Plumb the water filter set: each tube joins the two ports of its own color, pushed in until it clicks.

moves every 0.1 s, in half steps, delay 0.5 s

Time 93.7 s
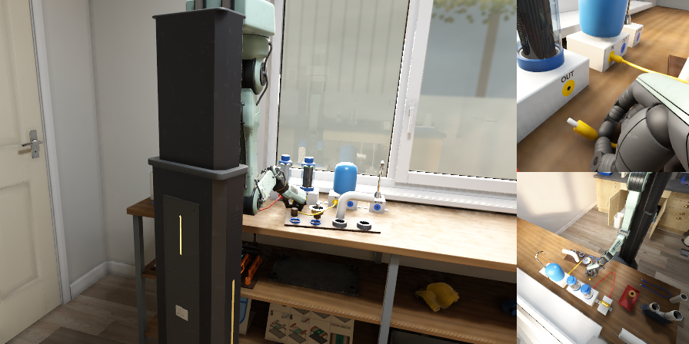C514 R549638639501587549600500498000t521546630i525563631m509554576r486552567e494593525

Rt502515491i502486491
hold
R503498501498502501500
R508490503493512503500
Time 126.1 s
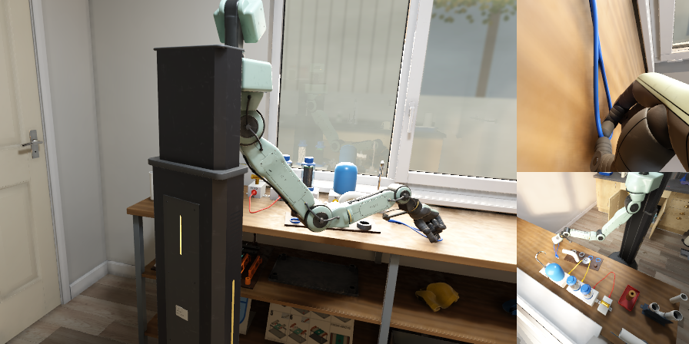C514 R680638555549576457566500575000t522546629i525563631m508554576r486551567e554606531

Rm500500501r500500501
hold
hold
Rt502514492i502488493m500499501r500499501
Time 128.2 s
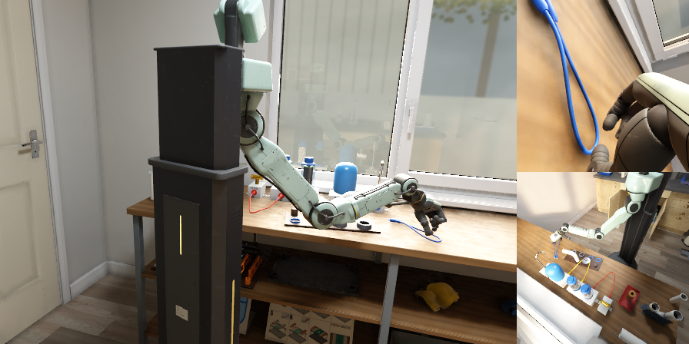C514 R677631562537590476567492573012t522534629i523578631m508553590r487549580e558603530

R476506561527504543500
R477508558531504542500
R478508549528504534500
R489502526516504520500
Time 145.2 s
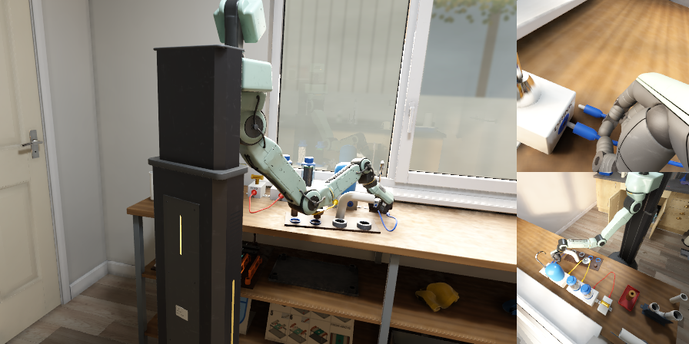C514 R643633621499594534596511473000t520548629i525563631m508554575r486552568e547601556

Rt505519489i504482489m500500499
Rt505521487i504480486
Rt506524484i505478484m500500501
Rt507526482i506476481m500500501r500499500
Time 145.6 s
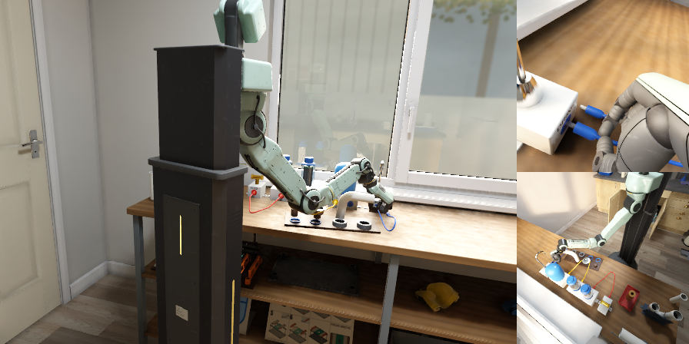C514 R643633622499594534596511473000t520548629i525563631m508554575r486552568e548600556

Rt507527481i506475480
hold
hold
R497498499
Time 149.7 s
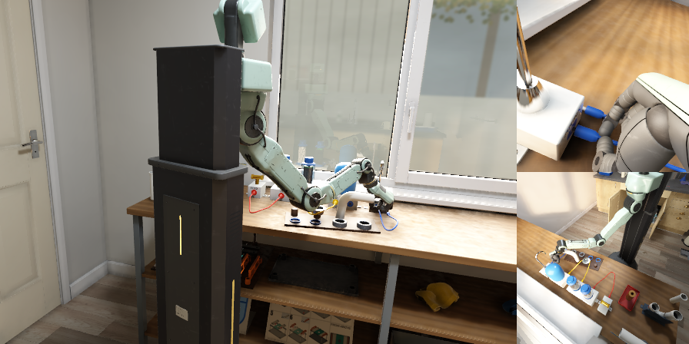C514 R645633624499594534596511472000t520548629i525564631m508554575r486552567e549598558

R501494536
R500494534
R498496522
R495498510
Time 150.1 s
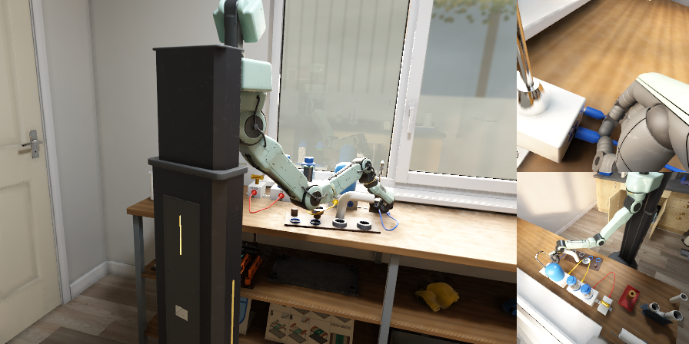C514 R645633625499594534595511472000t520548629i525564631m508554575r486551567e550597559

R495500504
R496502500
hold
R501500504
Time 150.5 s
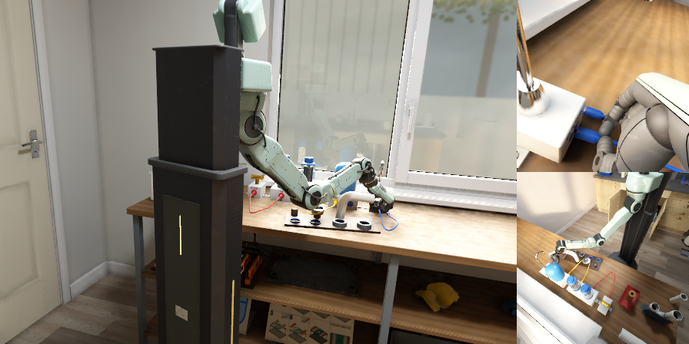C514 R645633625499594534595511472000t520548629i525564631m508554575r486551567e550597559

R503500503
hold
hold
R500498506
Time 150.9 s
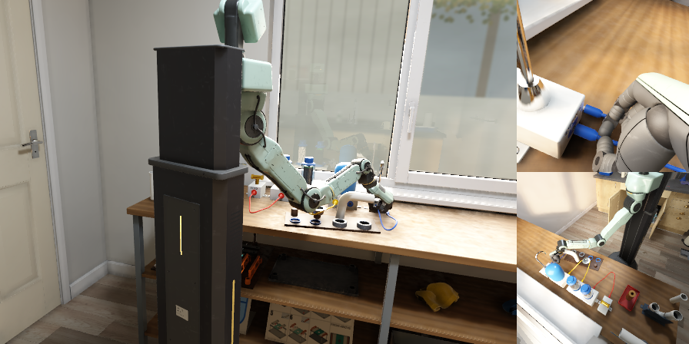C514 R644633624500594535596510473000t520548629i525564631m508554575r486551567e548599558

R502498512
R501498515
R501496519
R502496523
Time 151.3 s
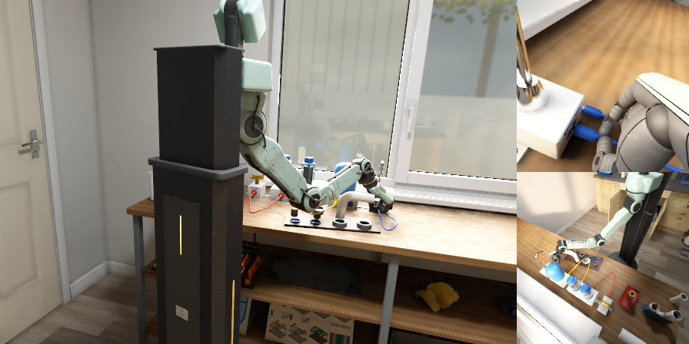C514 R645634624500594535596511473000t520548629i525564631m508554575r486551567e548599557

R502496523
R502496523
R501496523
hold
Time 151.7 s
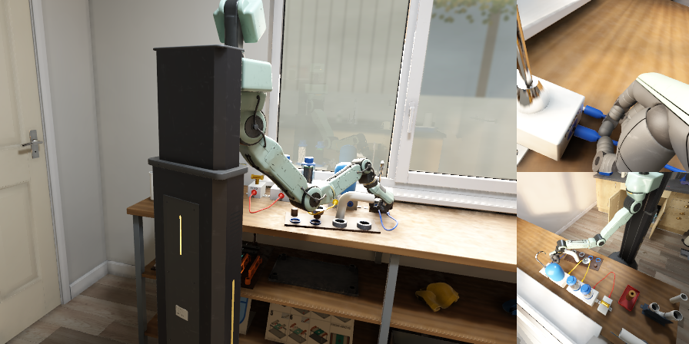C514 R645633624499594534596511473000t520548629i525564631m508554575r486551567e549598558

hold
R497498525
R493498526
hold
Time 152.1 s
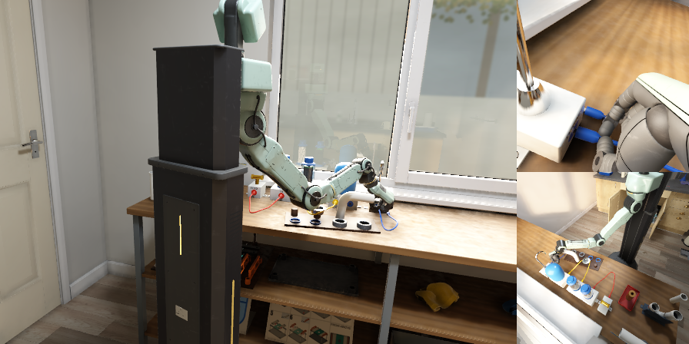C514 R645633625499594534595511472000t520548629i525564631m508554575r486551567e549597559

R499498524
hold
hold
hold
R500494522
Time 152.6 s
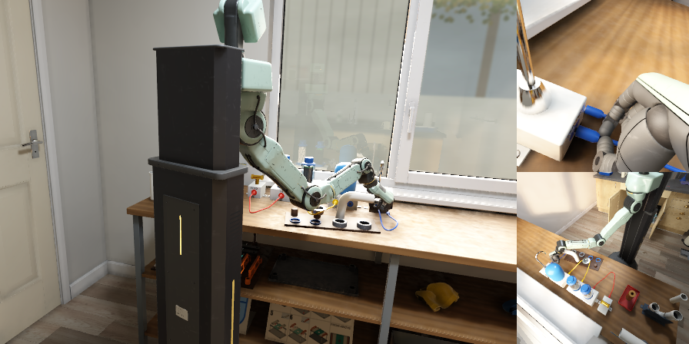C514 R645633625500594534595511472000t520548629i525564631m508554575r486551567e549598559

R500494523
R499494520
R497496514
R495496508
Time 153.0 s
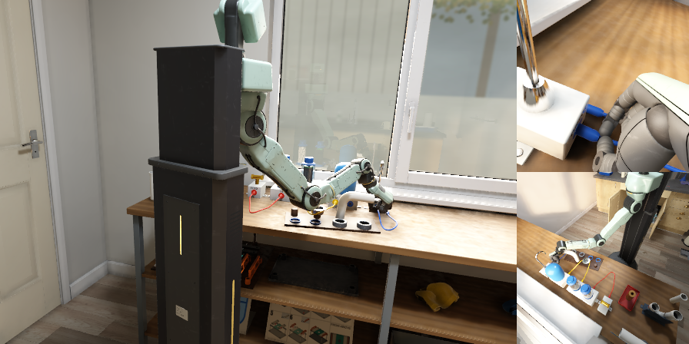C514 R645634626499594534595511472000t520548629i525564631m508554575r486551567e549598559

R495496504
hold
hold
R496496506t507526482i506475481
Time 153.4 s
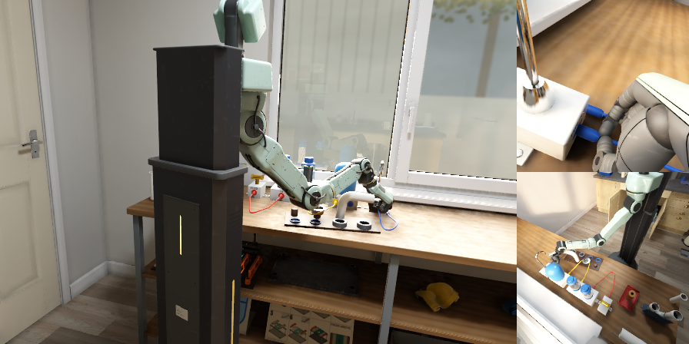C514 R645634626499594534595511472000t520548629i525564631m508554575r486551567e549597559

R497496503500500500500t505518488i504483487m500499503r500499503
R497498503t503501496i500500496m500498509r500499506
R496498501t502488499i498513499m500500510r501497511
Rt502486501i498515500m500500506r501498509
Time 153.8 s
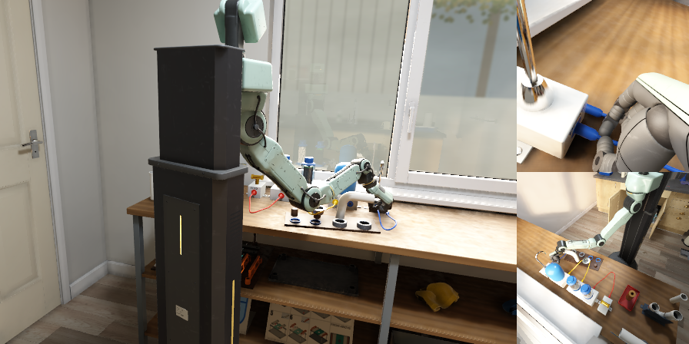C514 R644634625499594535596511473000t520548629i525564631m508554575r486551567e548598558

R499494498t503486502i498514501m500500503r500499506
R508480493494494496500t501495501i499505500m500500503
R520466490489488494500i500500501m500500504
R532472490486484492500i500498500
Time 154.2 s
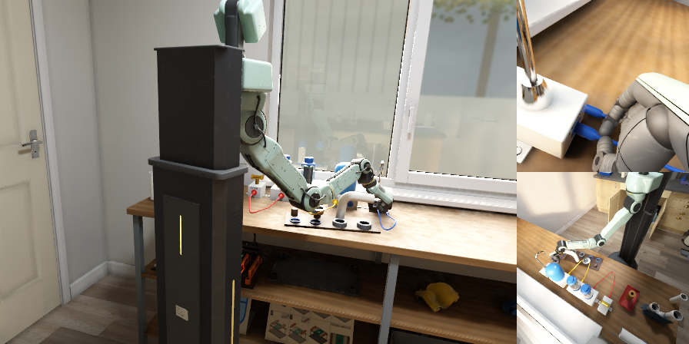C514 R644634625499594535595511472000t520548628i525564630m508553579r486550570e548598558

R541488489486484491500
R546504491486486492500
R545510495492490495500t500501500
R527506498
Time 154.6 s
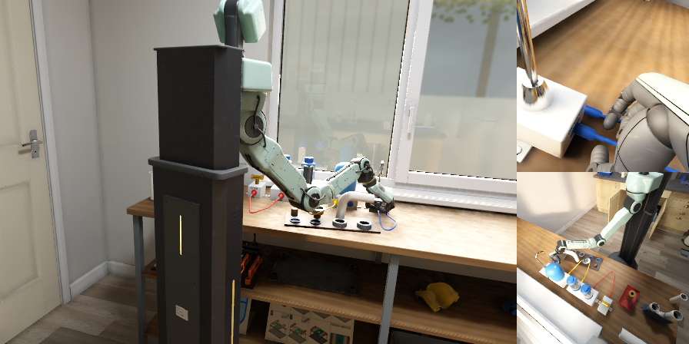C514 R645632625500594533596509474015t523533629i523580630m508553586r486549579e549598558

R508502499500498500500
hold
hold
hold
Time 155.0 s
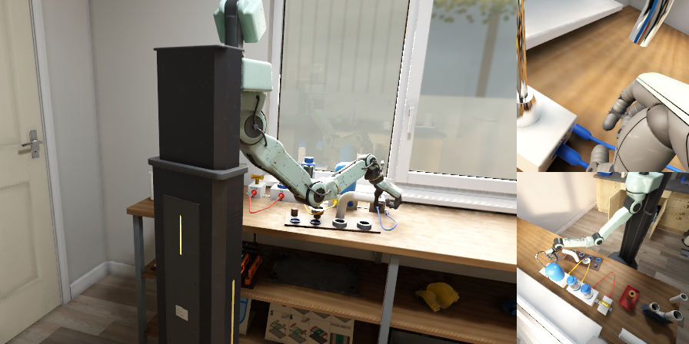C514 R653629622502597523599501485013t523534628i523579630m508553589r486549579e554593559

hold
R500498500
hold
hold
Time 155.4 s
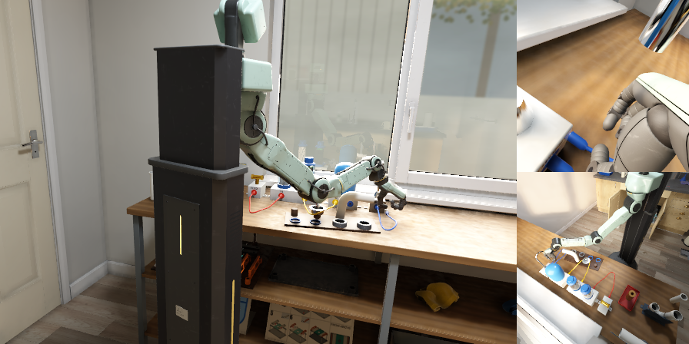C514 R657630622502598521599501488012t523535628i523579630m508553589r486549579e556590559

hold
R501502497500486500500
R500506496502470499500
R500508494502466499500
R502510493502466499500
R500510496503466501500
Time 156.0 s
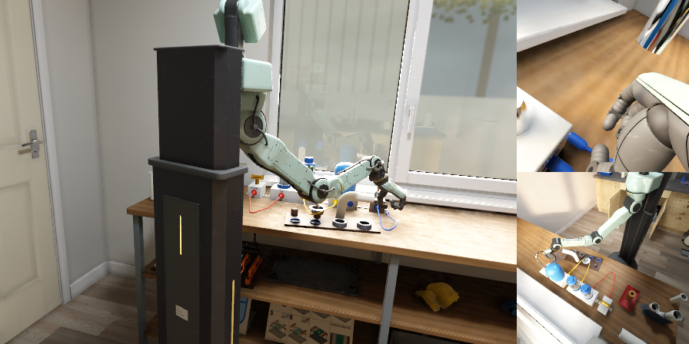C514 R657630622502598521599500488012t523535628i523579630m508553589r486549579e556590559

R500510496503466501500
R500510496503470501500
R500514494503476501500
R500520496502486499500
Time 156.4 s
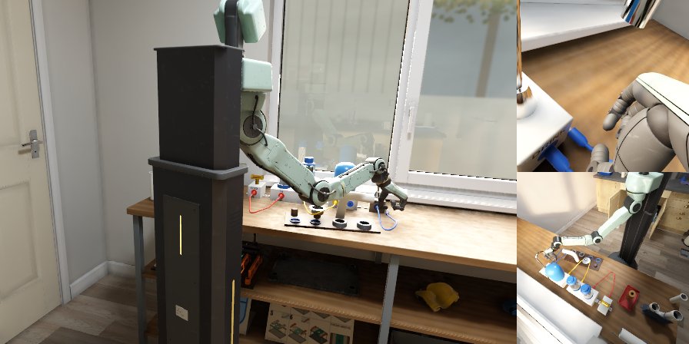C514 R657631621499598522600500506012t523535628i523579630m508553589r486549579e557592556

R500526500
R503522501498508501500
R507514502497518499500
R512504504497526497500
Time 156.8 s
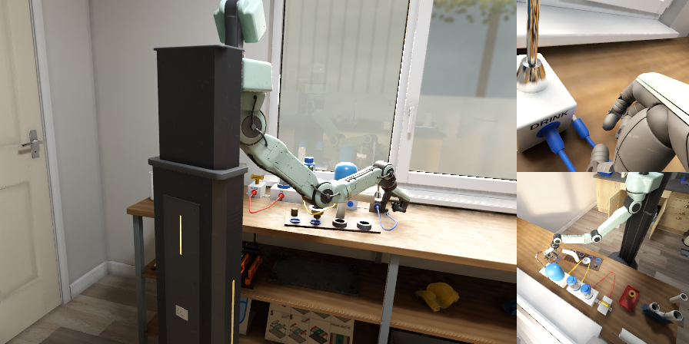C514 R657633620493597522595500531012t523535628i523579630m508553589r486549579e560592552

R510502505495532498500
R510498505496534500500
R508500503496534500500
R506498504497534499500
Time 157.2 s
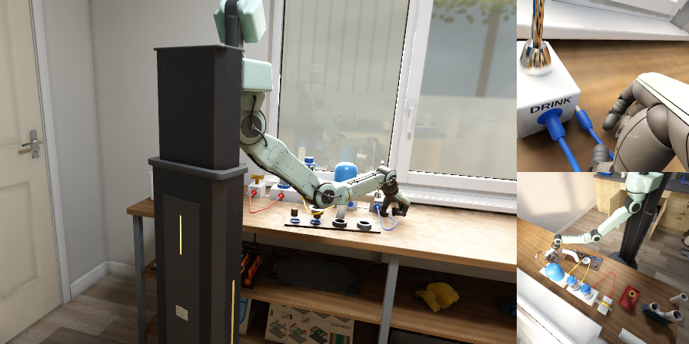C514 R657638619492597522594500534012t523535628i523579630m508553589r486549579e560592551

R505498502497534499500
R505498502497534499500
R505498502497532499500
R503498503497520499500
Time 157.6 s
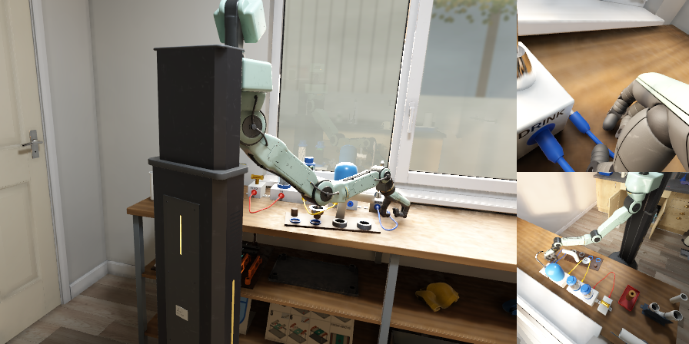C514 R660639620497598520599500512012t523535628i523579630m508553589r486549579e559590555

hold
hold
hold
hold
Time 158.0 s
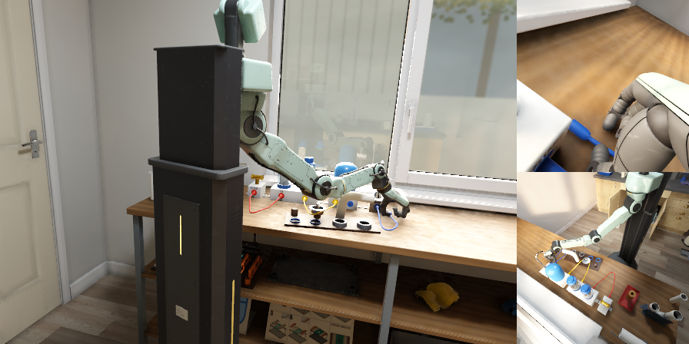C514 R661639620503598519599500485012t523535628i523579630m508553589r486549579e559587560

hold
R499506503506500500500
R498510505511500500500
R498510505513500499500
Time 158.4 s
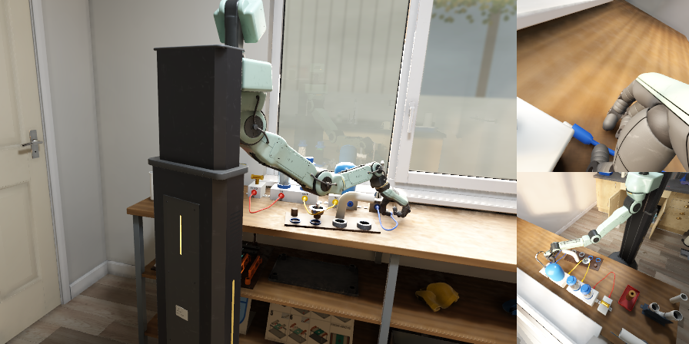C514 R662638621505598517597499477012t523535628i523579630m508553589r486549579e559584563

R500508504514498497500
R499506503
hold
Rt499499501
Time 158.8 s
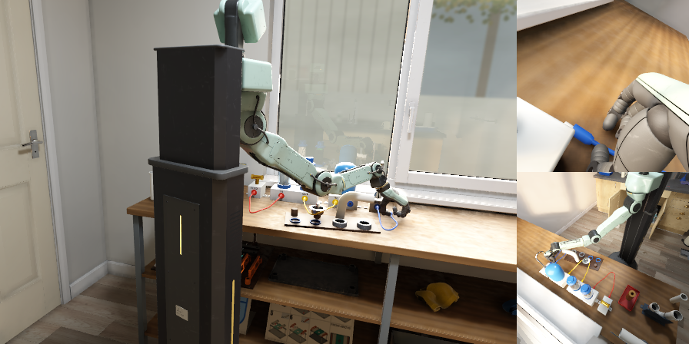C514 R662638621505598518597499477012t523535628i523579630m508553589r486549579e559585562

hold
Rt500500501i500499501
Rt500504500i501495500
hold
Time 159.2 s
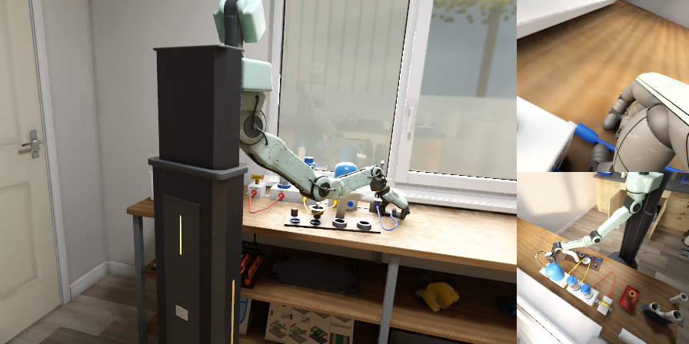C514 R662640622506596527597500477012t523535628i523578630m508553589r486549579e557588560

Ri501495500
Ri500495500
hold
Rt500502500i500495500
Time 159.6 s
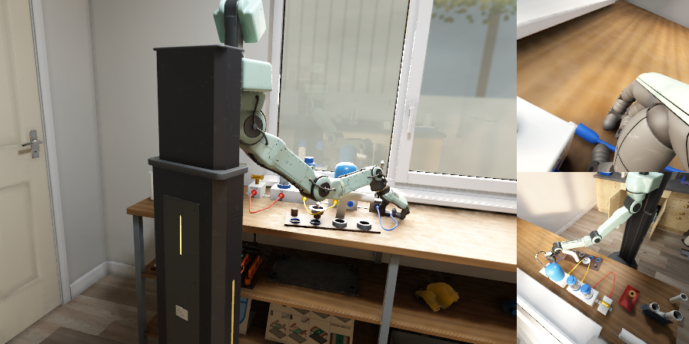C514 R662640622506596527597500478011t522535628i523578631m508553589r486549579e557588560

Rt500502501i501495501
Rt500503501
Rt500504501i501495500
Ri500495499
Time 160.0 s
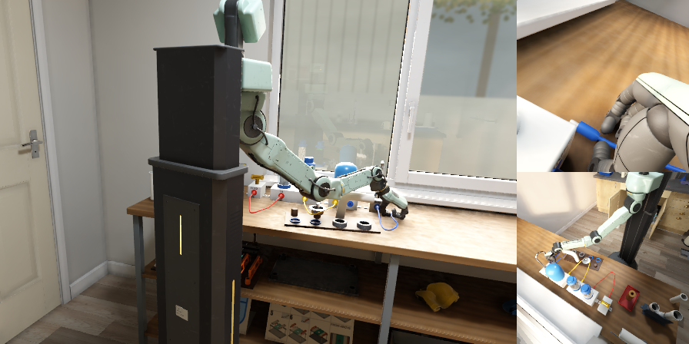C514 R662640623506596527597500478005t522539628i524572630m508553589r486549579e557588560

Rt500504500i500499499
Rt500501500
Rt501510495i502490494m500500499r500500499
Rt502519489i504480487m500500496r500500496
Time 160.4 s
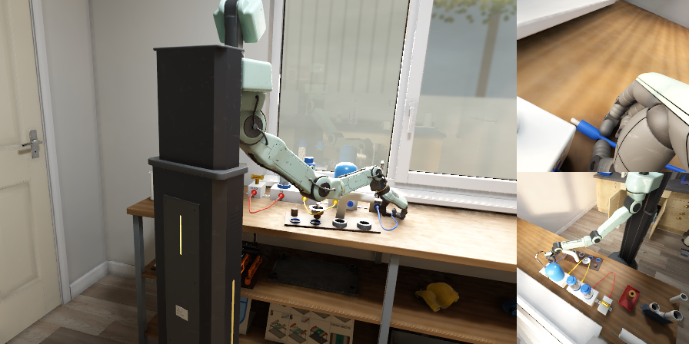C514 R662640622506596527597500478000t523541629i525566631m508553589r486549579e557588560

Rt504526484i506474481
Rm500500496r500500496
R498494501i505477483m500500496r500500497
R497482499t503522487i505478485r500500497
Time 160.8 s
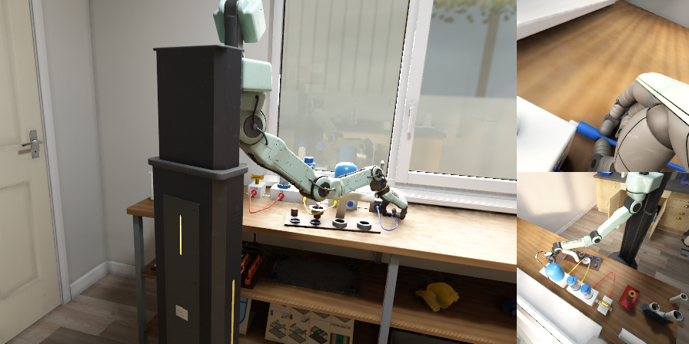C514 R662640623506596527597500478000t523543629i525566631m508553589r486549579e557588560

R498464490t502519490i504481488m500500496r500501497
R495454481t501516492i503484490m500500496r500501497
R496468484t501513494i503487492r500501497
Rt501516492i503484490m500500497r500501497
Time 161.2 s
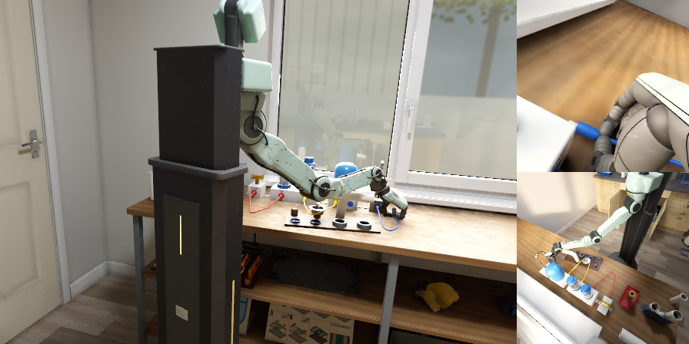C514 R662640622506596527597500477000t523546627i525562629m508553584r486549575e557589560

R500500500m500500497r500501497
Rt501512494i503488492m500501497
R497496499i503487492r500502498
R484484493495502504500i503487492r500501499
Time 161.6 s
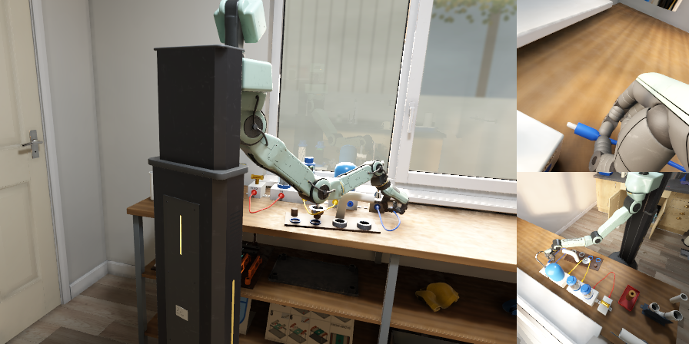C514 R661633620506596527597500477000t523546628i526561630m509553579r486550571e557590558

R467474487490502508500
R455476489488500509500t501514493i503486491
R449482496488498509500t502517491i504484489
R443488503490492508500t502519489i504481487
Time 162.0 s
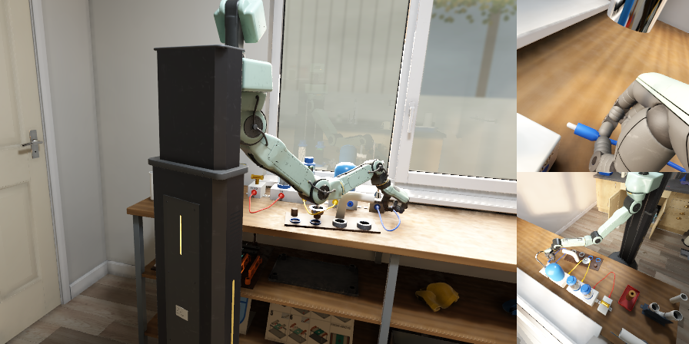C514 R661632620506596527597500478000t523546628i525562631m509554576r486551568e557591558

R437494509493488509500t503521487i505479485
R436500516494486507500t503524485i505477482
R438500517493484505500t504526483i506475480
R441504519494480502500
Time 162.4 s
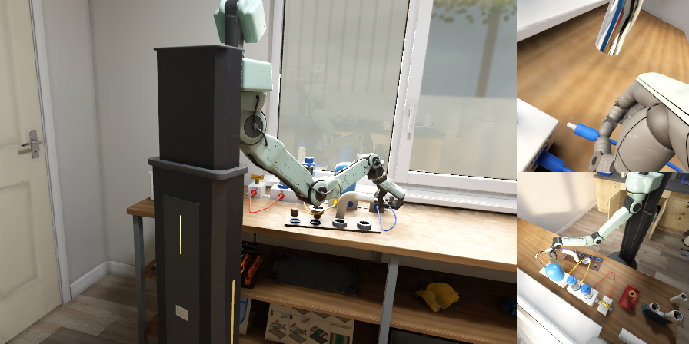C514 R653628617501598521597504477000t523546628i525562631m509554575r486552567e555592559

R445504519496480500500
R449508518497484497500
R455510515498488494500t503523486i505478483
R460510513500490494500t502519489i504481487m500501498r500501499
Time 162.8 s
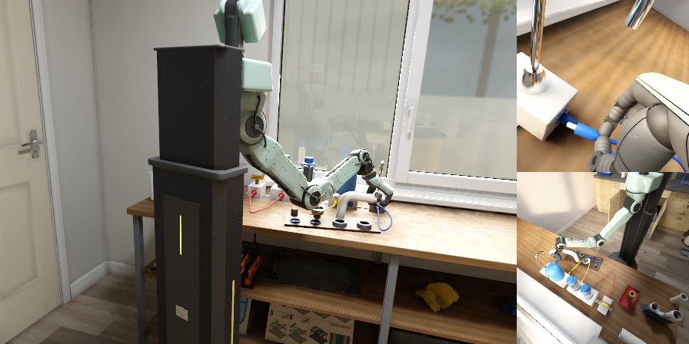C514 R639627619495599516599507485000t523546628i525561631m509554575r486552567e549597559

R466510511502494493500t501515492i503485490r500501498
R468512510501494491500t501512494i503487492r500501499
R469510510501494491500m500500501
R482506505r500500501
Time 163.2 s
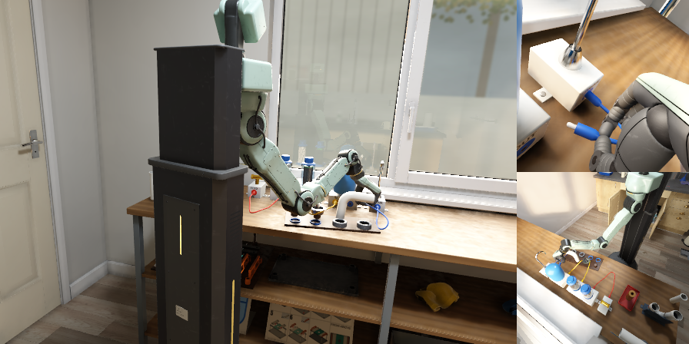C514 R627628623496599512600505499000t523546628i525561630m509554575r486552567e542603559

R494502502m500499502
hold
Rr500499501
R500500500502502499500
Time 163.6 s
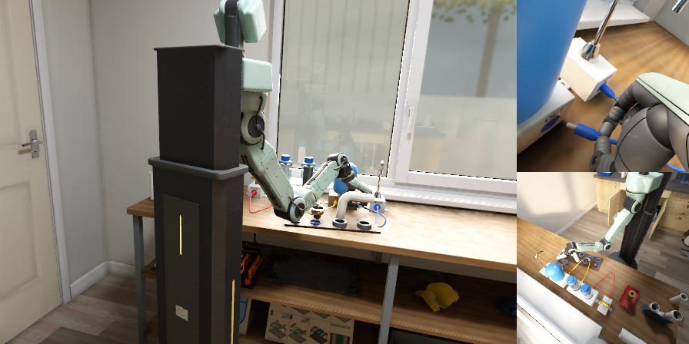C514 R619630626501599512600498504000t523546628i525561631m509555573r486552566e534609557

R496502501501510497500
R493504503503520497500
R490504506503524497500t501514492i503486490
R490504506503524497500t501513493i503487491
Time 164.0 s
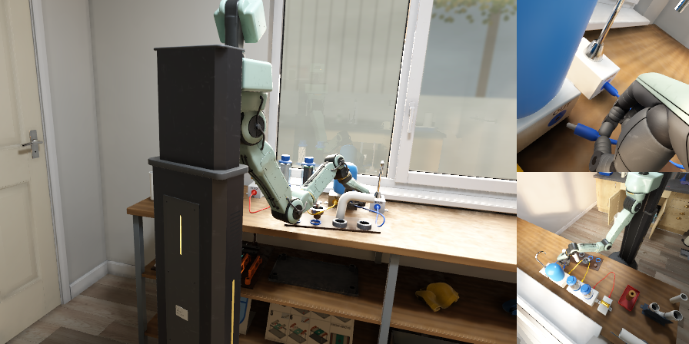C514 R618631626502599512600497505000t523546628i525561631m509554575r486552566e532610556

R489504504504522499500t501515492i503485490
R489506504504522499500t501513493i503487491
R491506505503524497500
R491504505503524497500
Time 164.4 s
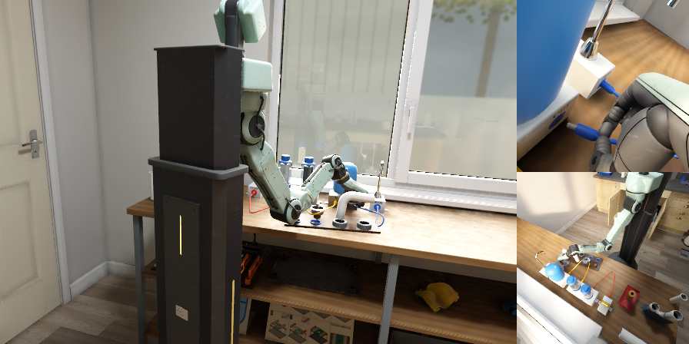C514 R617631627505599514600495495000t523546628i525561631m509554575r486552567e531611557

R492502507501520497500
R494502507502514499500
R496502506502508499500
hold
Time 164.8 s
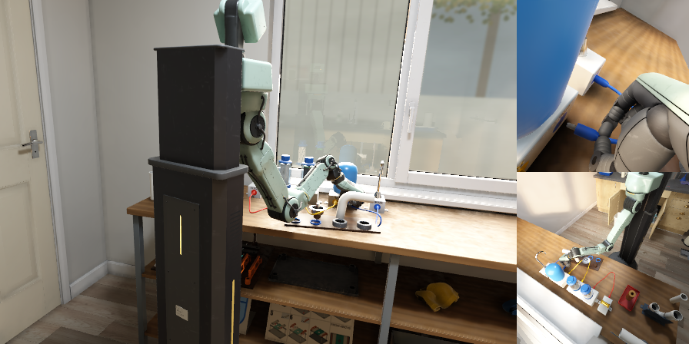C514 R615633628510598516597494477000t523546628i525561631m509554575r486552567e529611559

hold
Rt501514492i503486490
Rt502517490i504483488
Rt502519489i504481486
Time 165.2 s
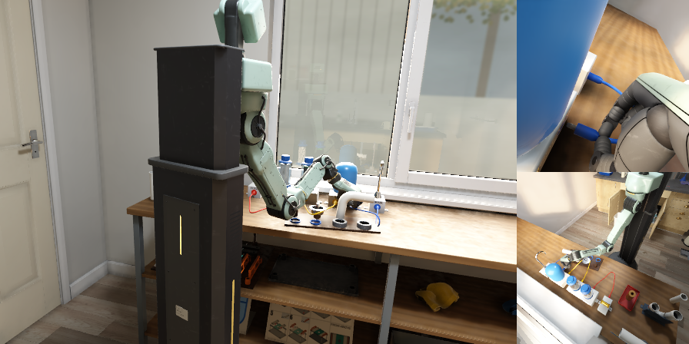C514 R614633629514598516593493464000t523546628i525562631m509554575r486552567e528609562

Rt503522487i505479484
Rt503524485i505477482
Rt504526483i506475480
hold
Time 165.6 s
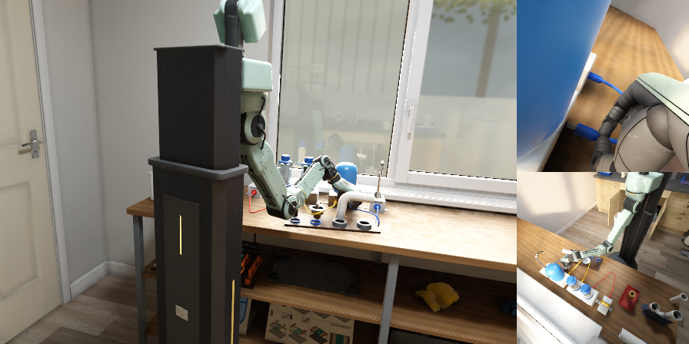C514 R614633629514598516593493463000t523546628i525562631m509554576r486552567e527609562

hold
R498502501
R498504501
hold
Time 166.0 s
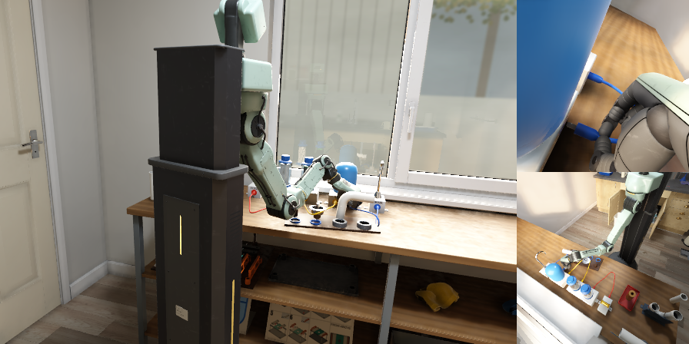C514 R614633629514598516593493463000t523546628i525562631m509554576r486552567e527609562

R499500503
R500500506t503523485i505477482
R501500508t503526483i506475480
R501500508t503524484i506476481
R501500508t503521487i505479484m500500499r500501499
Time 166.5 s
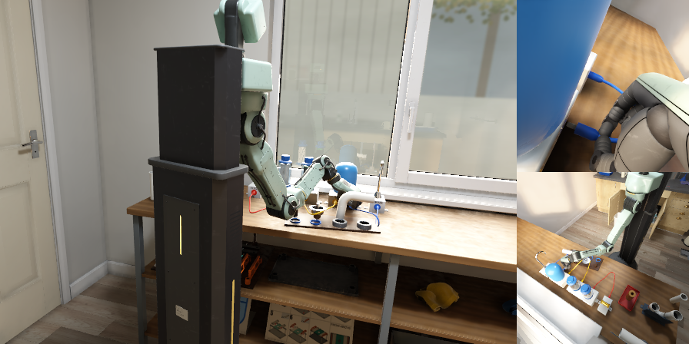C514 R614634630514598516593493464000t523547628i525561631m509554576r486552567e527609562

Rt503522486i505478483
Rt504525484i506476481
Rt504526483i506475480m500500501r500500501
hold
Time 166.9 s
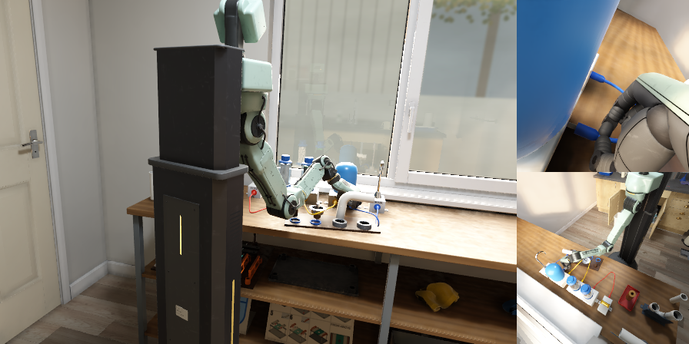C514 R614634630514598516593493464000t523547628i525562631m509554576r486552567e527609563

R502500506r500499501
R500500500
R497500493
R497500493
